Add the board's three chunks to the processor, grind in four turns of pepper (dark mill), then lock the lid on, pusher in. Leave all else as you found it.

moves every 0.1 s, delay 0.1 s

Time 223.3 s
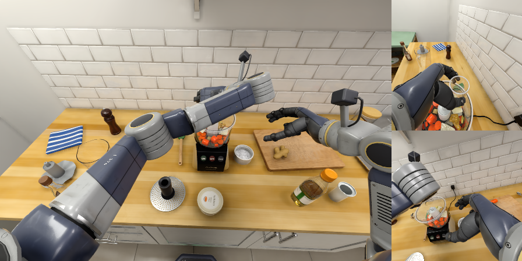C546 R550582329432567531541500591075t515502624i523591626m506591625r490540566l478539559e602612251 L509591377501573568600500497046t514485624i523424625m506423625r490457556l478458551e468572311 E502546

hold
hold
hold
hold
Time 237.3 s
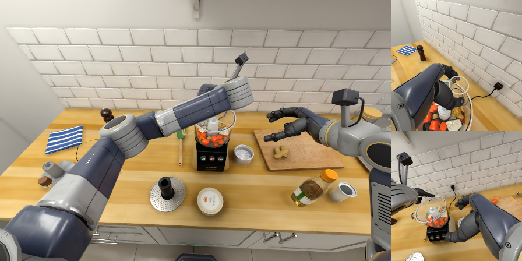C546 R553580331432567531541500591075t515502624i523591626m506591625r490540566l478539559e604610253 L517589379533574559587499452046t512484624i524424625m506422625r490457556l478458551e453574316 E502546

hold
hold
hold
Lt500472493
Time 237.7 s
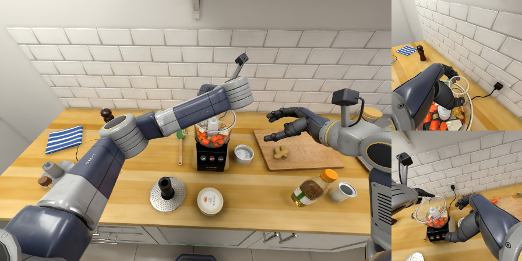C546 R553580331432567531541500591075t515502624i523591626m506591625r490540566l478539559e604610253 L517589379533574559587499451046t512484624i524424625m506422625r490457556l478458551e453574316 E502546

hold
hold
hold
Lt501472493
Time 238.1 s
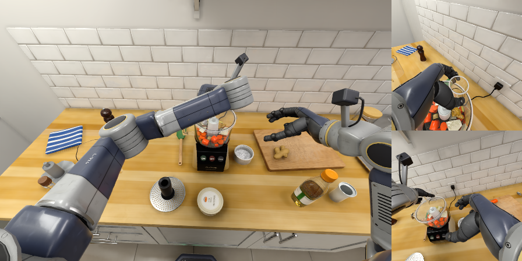C546 R553580331432567531541500591075t515502624i523591626m506591625r490540566l478539559e604610253 L517589379533574559587499451046t512484624i524424625m506422625r490457556l478458551e453574316 E502546

hold
hold
hold
hold
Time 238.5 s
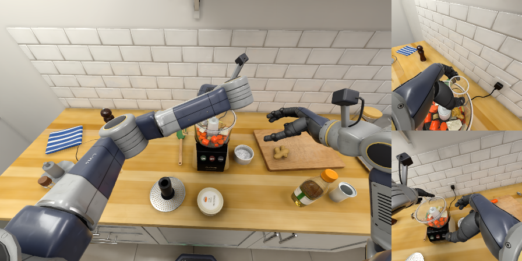C546 R553580331432567531541500591075t515502624i523591626m506591625r490540566l478539559e604610253 L517589379533574559587500451045t513484624i524424625m506422625r490457556l478458551e453574316 E502546

hold
Lt502472493
hold
hold
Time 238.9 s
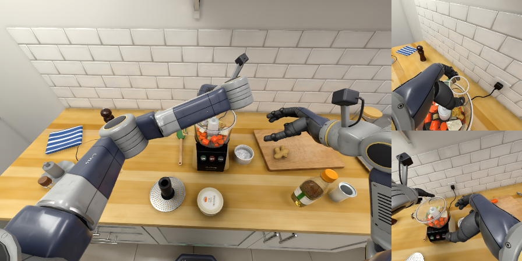C546 R553580331432567531541500591075t515502624i523591626m506591625r490540566l478539559e604610253 L517589379533574558587500451045t513484624i524424625m506422625r490457556l478458551e453574316 E502546

hold
hold
hold
hold
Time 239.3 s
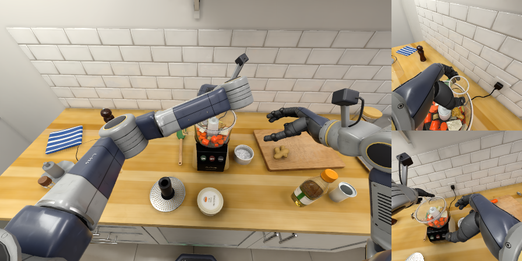C546 R553580331432567531541500591075t515502624i523591626m506591625r490540566l478539559e604610253 L517589379533574558587500451045t514484624i524424625m507422625r490457556l478458551e453574316 E502546

hold
hold
Lt503472493i498517496
hold
